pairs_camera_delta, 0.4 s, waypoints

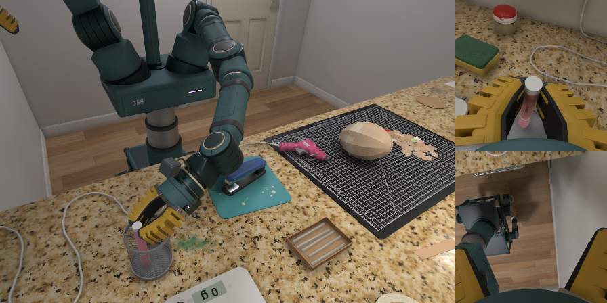R -465 -213 501, -5 79 61, -86 27 -43, 87. L -149 134 484, -71 67 -23, -65 -48 59, 14. Camera 520, 5 -79 -61

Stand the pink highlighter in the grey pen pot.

R: position x=+0 y=+0 z=+0 | L: position x=+0 y=+1 z=+0 rotation rx=+0.1 ry=+0.1 rz=+0.0 grip=+15
